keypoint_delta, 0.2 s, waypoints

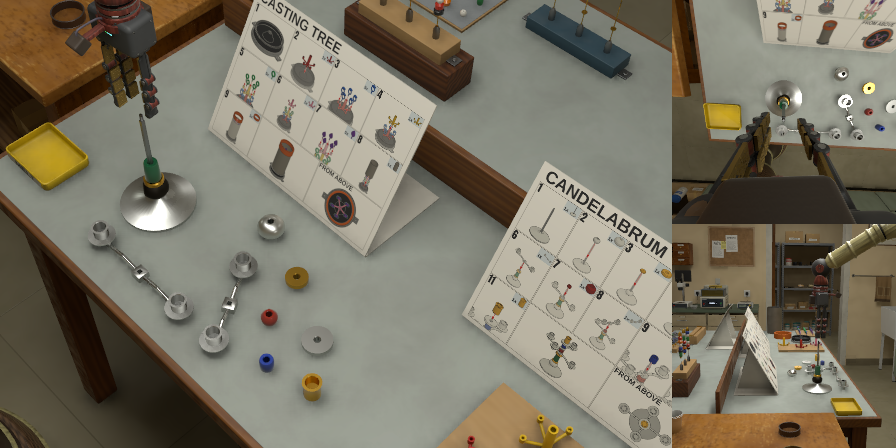R -304 1118 1138, 0 100 0, 78 0 -63, 44. Camera 1382, 1 78 62, 100 -1 0

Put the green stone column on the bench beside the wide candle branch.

R500508499499500501499500501
